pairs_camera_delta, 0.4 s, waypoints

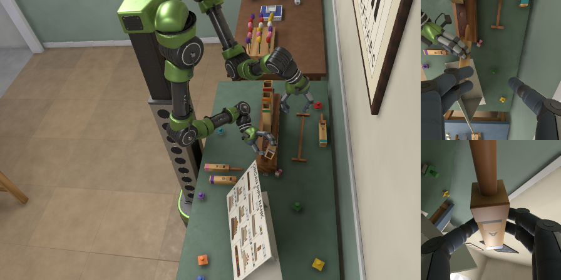R 266 36 1589, 67 50 -54, 37 -86 -34, 25, tips 0 -20 143, 12 22 146, -12 22 146. L 341 -125 1421, 13 69 71, 97 8 -25, 49, tips 0 34 146, 12 -32 146, -12 -33 146. Base. Camera 1481, -14 -64 -76

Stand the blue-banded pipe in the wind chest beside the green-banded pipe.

R: position x=+42 y=-31 z=-42 rotation rx=-30.4 ry=-5.6 rz=-6.1 grip=-15 thumb thumb_x=+0 thumb_y=+26 thumb_z=-12 index index_x=+0 index_y=-26 index_z=-11 middle middle_x=+0 middle_y=-25 middle_z=-10 | L: position x=+0 y=+0 z=+0 grip=+1 thumb thumb_x=+0 thumb_y=+0 thumb_z=-1 index index_x=+0 index_y=+0 index_z=+0 middle middle_x=+0 middle_y=+0 middle_z=+0 | base forward=+0 left=+0 turn_left=+0.0
